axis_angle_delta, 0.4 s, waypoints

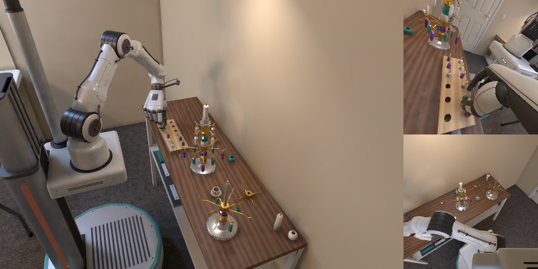R 436 298 52, 8 -10 -99, -50 -87 4, 11, tips 30 47 177, 30 102 178, 8 57 91, -14 54 84, -30 54 77. Base. Camera 170 -952 945, 30 74 -60, 93 -36 3

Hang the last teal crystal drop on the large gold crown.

position: 0.0 0.0 0.0; rotation: 0.63 0.27 0.73 0.2; gripper: 0.1; thumb: 0.0 0.6 0.0; index: 0.1 -1.0 0.0; middle: -0.1 0.0 0.0; ring: 0.0 0.0 -0.1; little: 0.1 0.0 0.1
base: 0.0 0.0 0.0
